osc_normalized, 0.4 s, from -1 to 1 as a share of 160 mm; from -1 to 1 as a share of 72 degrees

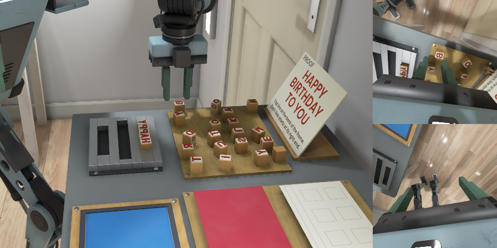R 387 -192 194, 0 0 -100, 0 -100 0, 110. L 443 232 56, 0 -1 -100, 64 77 0, 32. Base. Camera 963 -470 493, -50 71 -51, 81 59 4

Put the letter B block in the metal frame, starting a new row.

[0.000, 0.000, 0.000, 0.000, 0.000, 0.000, -1.00, 0.005, 0.050, -0.021, 0.006, 0.001, 0.005, 0.42, 0.000, 0.000, 0.000]
